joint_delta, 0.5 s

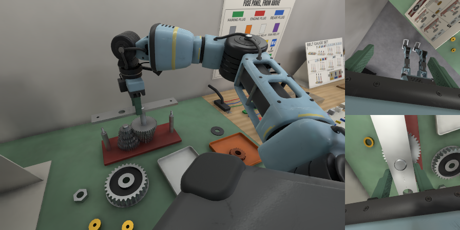R joints 136 55 -107 86 -78 91 -31, 544 -385 178, 1 -1 -100, -87 50 -1, 44. L joints 5 144 44 95 141 -94 37, 426 261 398, 0 0 -100, 0 -100 0, 110. Torso joints 428. Base. Head -54 36. Camera 155 -71 493, 48 -65 -58, -81 -59 0

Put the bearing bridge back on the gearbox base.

R487504498508492487504490 L500499500501500500500500 B500500500 E500500
